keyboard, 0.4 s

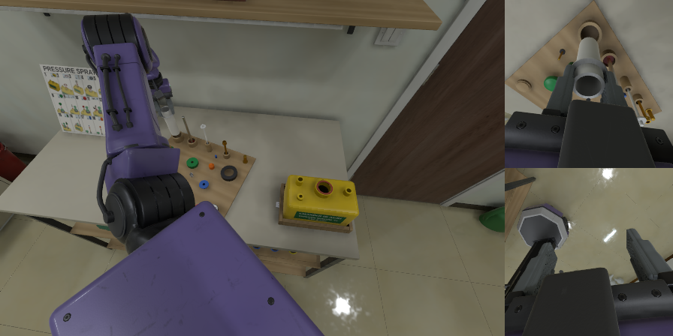R 652 282 -250, 0 100 0, 67 0 -74, 94. L -346 556 653, 0 100 0, 95 0 31, 37. Base. Head 48 56. Camera 748, 0 83 56, 100 0 0

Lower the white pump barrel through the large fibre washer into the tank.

L> d52 r28 s71 e8 x5
